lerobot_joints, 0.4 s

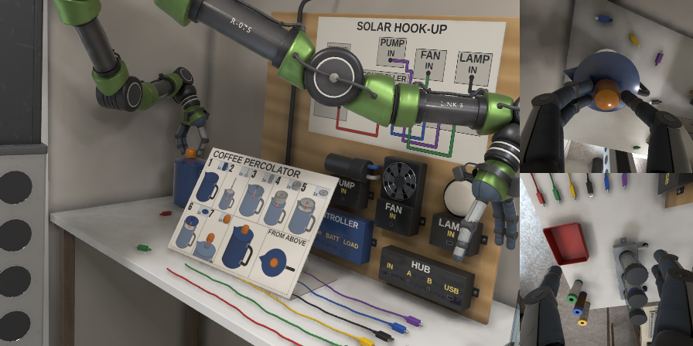R joints 42 59 31 -29 -117 -51, 542 -689 1061, 0 2 -100, 100 4 0, 126, tips 0 -75 146, 12 74 147, -12 74 147. L joints 33 33 67 42 -106 87, 612 458 1008, -1 0 -100, 35 -94 0, 39, tips 0 29 145, 12 -27 146, -12 -27 146. Torso joints 761. Base. Camera -375 -1247 1382, 59 78 -22, 81 -59 7
{"right_j1.pos": 41.7, "right_j2.pos": 58.7, "right_j3.pos": 31.1, "right_j4.pos": -28.9, "right_j5.pos": -116.9, "right_j6.pos": -51.2, "right_grip.pos": 100, "right_thumb_x.pos": 0.0, "right_thumb_y.pos": -74.9, "right_thumb_z.pos": 145.6, "right_index_x.pos": 11.5, "right_index_y.pos": 73.7, "right_index_z.pos": 146.7, "right_middle_x.pos": -11.5, "right_middle_y.pos": 73.7, "right_middle_z.pos": 146.7, "left_j1.pos": 33.2, "left_j2.pos": 33.4, "left_j3.pos": 66.5, "left_j4.pos": 41.6, "left_j5.pos": -105.6, "left_j6.pos": 86.6, "left_grip.pos": 31, "left_thumb_x.pos": 0.0, "left_thumb_y.pos": 28.9, "left_thumb_z.pos": 144.7, "left_index_x.pos": 11.5, "left_index_y.pos": -26.9, "left_index_z.pos": 146.1, "left_middle_x.pos": -11.5, "left_middle_y.pos": -27.1, "left_middle_z.pos": 146.1, "t1.pos": 761.1, "forward.pos": 0.0, "left.pos": 0.0, "turn_left.pos": 0.0}

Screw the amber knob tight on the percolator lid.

{"right_j1.pos": 41.8, "right_j2.pos": 58.8, "right_j3.pos": 31.0, "right_j4.pos": -28.8, "right_j5.pos": -116.9, "right_j6.pos": -51.1, "right_grip.pos": 100, "right_thumb_x.pos": 0.0, "right_thumb_y.pos": -74.8, "right_thumb_z.pos": 145.6, "right_index_x.pos": 11.5, "right_index_y.pos": 73.6, "right_index_z.pos": 146.8, "right_middle_x.pos": -11.5, "right_middle_y.pos": 73.6, "right_middle_z.pos": 146.8, "left_j1.pos": 31.7, "left_j2.pos": 23.5, "left_j3.pos": 82.7, "left_j4.pos": 31.6, "left_j5.pos": -80.0, "left_j6.pos": 130.0, "left_grip.pos": 37, "left_thumb_x.pos": 0.0, "left_thumb_y.pos": 31.4, "left_thumb_z.pos": 145.7, "left_index_x.pos": 11.5, "left_index_y.pos": -29.6, "left_index_z.pos": 146.6, "left_middle_x.pos": -11.5, "left_middle_y.pos": -29.9, "left_middle_z.pos": 146.6, "t1.pos": 761.2, "forward.pos": -0.1, "left.pos": 0.0, "turn_left.pos": 0.0}
